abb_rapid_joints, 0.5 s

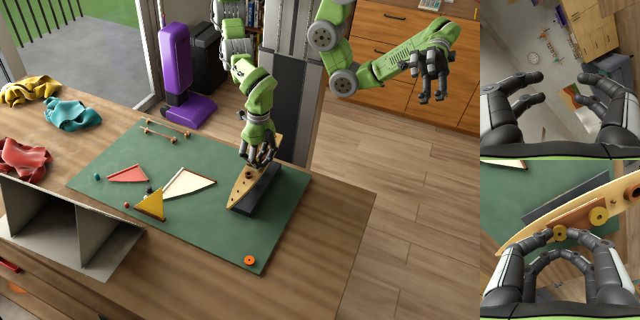R joints -38 15 41 55 131 136 11, 487 126 155, 3 6 -100, -91 42 0, 17, tips 19 -16 146, 18 17 146, -18 6 142, -18 -5 142. L joints 88 -13 34 119 122 -113 -33, 342 481 436, 100 0 -9, -8 50 -86, 46, tips 18 31 131, 18 -31 131, -18 -31 131, -18 31 131. Torso joints 773. Base. Camera 1239 441 935, -65 -32 -69, -46 89 1
T_ROB_R: MoveAbsJ [-37.5,15.4,40.7,54.6,130.6,136.4,11.4], vmax, fine, tool0;
T_ROB_R: g_MoveTo 17.2;
T_ROB_R: Set_thumb [18.6,-16.4,146.5];
T_ROB_R: Set_index [18.4,16.9,146.2];
T_ROB_R: Set_middle [-18.4,5.5,142.1];
T_ROB_R: Set_ring [-18.4,-5.3,142.1];
T_ROB_L: MoveAbsJ [87.9,-12.6,33.6,118.8,122.3,-113.4,-32.7], vmax, fine, tool0;
T_ROB_L: g_MoveTo 46.1;
T_ROB_L: Set_thumb [18.0,31.2,130.6];
T_ROB_L: Set_index [18.4,-30.9,130.9];
T_ROB_L: Set_middle [-18.4,-30.5,130.7];
T_ROB_L: Set_ring [-18.4,30.7,130.6];
Set_torso [773.2];
Set_base [0.0,0.0,0.0];

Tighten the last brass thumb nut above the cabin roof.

T_ROB_R: MoveAbsJ [-37.5,18.0,34.3,59.9,125.7,139.0,51.5], vmax, fine, tool0;
T_ROB_R: g_MoveTo 2.6;
T_ROB_R: Set_thumb [18.4,-3.3,141.7];
T_ROB_R: Set_index [17.4,-2.8,138.6];
T_ROB_R: Set_middle [-18.4,-0.2,139.6];
T_ROB_R: Set_ring [-18.4,0.4,139.7];
T_ROB_L: g_MoveTo 46.0;
T_ROB_L: Set_thumb [18.1,31.2,130.6];
T_ROB_L: Set_index [18.4,-30.9,131.0];
T_ROB_L: Set_middle [-18.4,-30.1,130.6];
T_ROB_L: Set_ring [-18.4,30.7,130.7];
Set_base [0.0,-0.1,0.0];
